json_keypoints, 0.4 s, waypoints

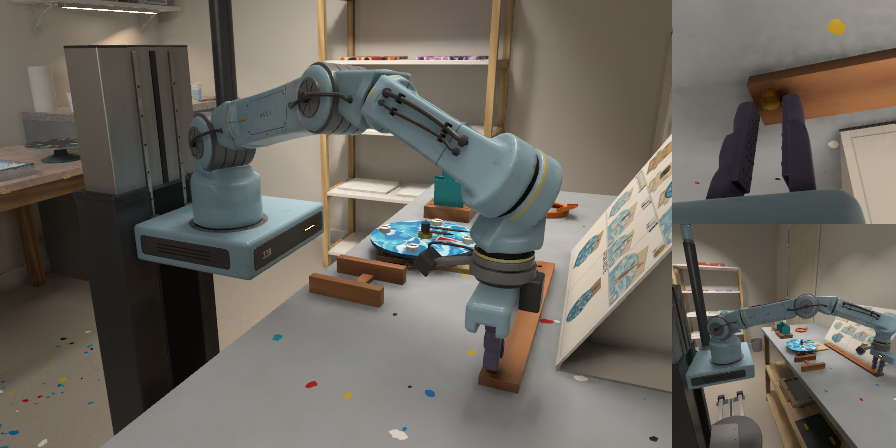R 684 -347 36, 0 0 -100, 0 100 0, 19. Base. Camera 766 -926 364, -42 86 -30, 90 43 -1
{"arm": {"points": [684.3, -346.8, 156.3, 684.0, -365.9, 36.3, 684.1, -327.2, 36.4]}, "base": [0.0, 0.0, 0.000]}

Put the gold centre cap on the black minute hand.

{"arm": {"points": [684.3, -348.9, 145.5, 684.2, -368.0, 25.4, 684.4, -329.3, 25.5]}}
